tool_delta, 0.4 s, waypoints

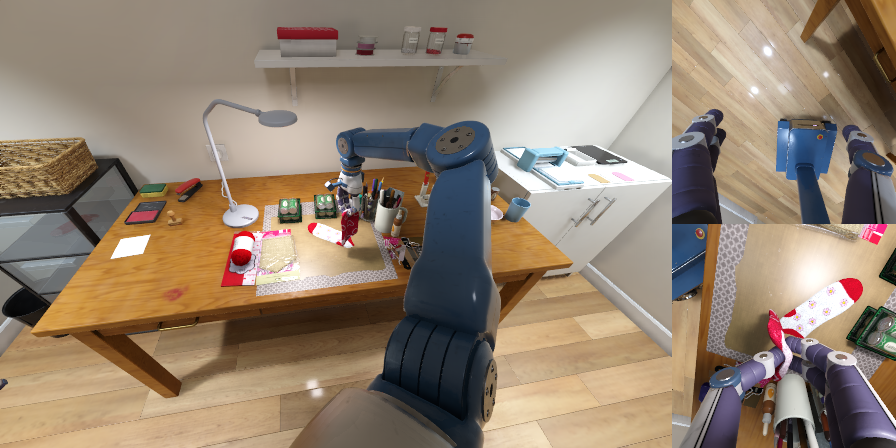R 49 514 650, 0 100 -1, -52 0 86, 0, tips 0 -7 144, 12 8 146, -12 8 145. L -603 481 75, 0 100 0, 59 0 81, 126, tips 0 75 145, 12 -74 147, -12 -74 147. Camera 678, 1 66 75, 100 -2 0

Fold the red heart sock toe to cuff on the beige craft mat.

R551481498504505554501t500507497i500494498m500495498 L500500500500500500500
